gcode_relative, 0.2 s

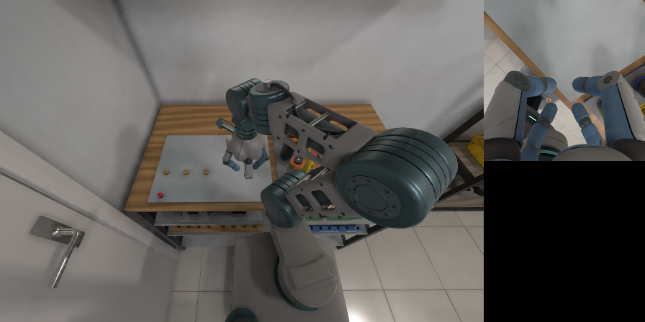R 357 164 165, 0 -1 -100, 15 -99 1, 40, tips 0 -29 157, 29 0 158, 0 30 158, -29 0 158. Base. Head 2 55. Camera 12 166 686, 57 2 -82, 3 -100 0

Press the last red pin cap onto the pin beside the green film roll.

G91 G1 X-6.0 Y44.5 Z-12.3 A0.0 B0.0 C1.6 S39.5
